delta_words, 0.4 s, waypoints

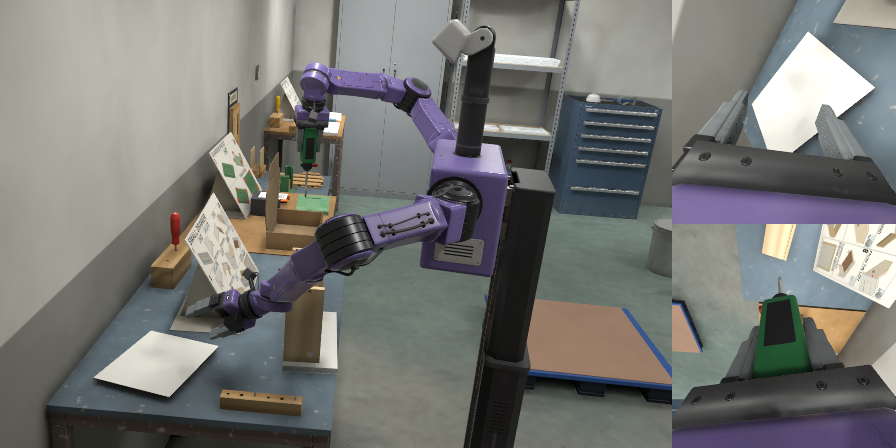R -53 429 1898, -6 97 22, -97 0 -25, 46. L -262 753 1378, -83 50 23, 55 77 33, 82. Base. Camera 878, 2 33 94, 100 -7 0

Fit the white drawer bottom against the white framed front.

R right 1 up 1 near 1 tipaway 0 close 10 L right 13 down 12 away 8 tipnear 17 cw 10 tipleft 22 B500500500
